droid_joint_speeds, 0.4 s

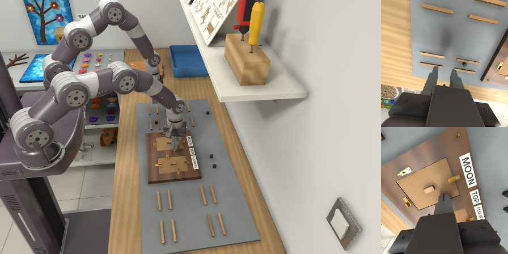R joints -26 55 24 59 0 42 -51, 512 27 842, 0 -1 -100, 97 -23 0, 2. L joints 18 41 7 104 0 27 -18, 443 315 907, 1 0 -100, 0 -100 0, 32. Torso joints 734. Base. Camera 399 -914 1709, 15 77 -62, 99 -16 3

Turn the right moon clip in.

[-0.01, -0.02, 0.02, 0.03, 0.01, -0.01, -0.43, 0.85, 0.00, -0.01, 0.00, 0.01, 0.00, 0.00, 0.00, 0.66, 0.000, 0.000, 0.000, 0.000]
